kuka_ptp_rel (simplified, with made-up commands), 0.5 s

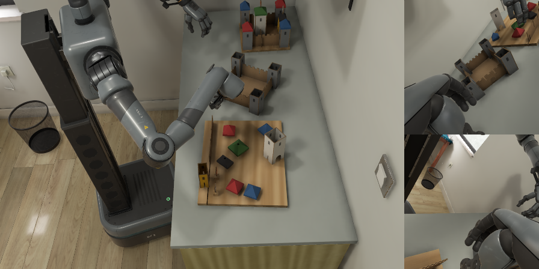R joints 17 63 -23 121 103 -77 -70, 426 -173 135, 6 13 -99, -34 94 10, 21, tips 16 28 123, 25 66 125, 6 66 125, -13 40 67. L joints 38 96 -50 132 86 -36 1, 488 231 192, 1 0 -100, -67 74 -1, 45, tips 17 -16 123, 26 -78 124, 6 -78 124, -15 -78 121. Torso joints 700. Base. Camera 155 -1202 1232, 13 63 -77, 95 -29 -8

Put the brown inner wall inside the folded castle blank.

R: PTP_REL {A1 -1.38, A2 2.73, A3 1.93, A4 -2.19, A5 5.27, A6 -10.59, A7 -21.43}
L: PTP_REL {A1 -0.01, A2 0.06, A3 0.01, A4 0.08, A5 -0.04, A6 0.03, A7 0.06}
L: GRIP(45.6)
